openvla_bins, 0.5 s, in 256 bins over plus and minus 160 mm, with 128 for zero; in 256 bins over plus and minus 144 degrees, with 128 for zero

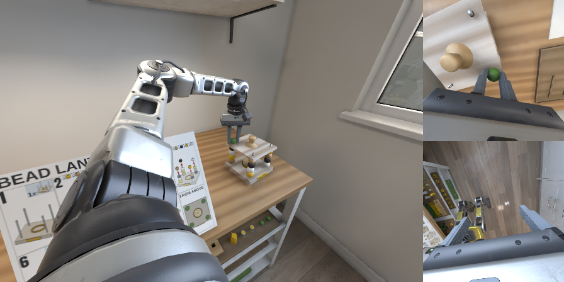R 399 155 -229, 0 87 49, 47 44 -77, 110. L 93 -7 649, -1 86 50, -100 3 -7, 26. Base. Head 62 30. Camera 467, 0 -87 -50

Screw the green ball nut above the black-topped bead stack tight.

128 128 128 128 128 128 255 127 127 129 128 136 132 27 128 128 128 128 128
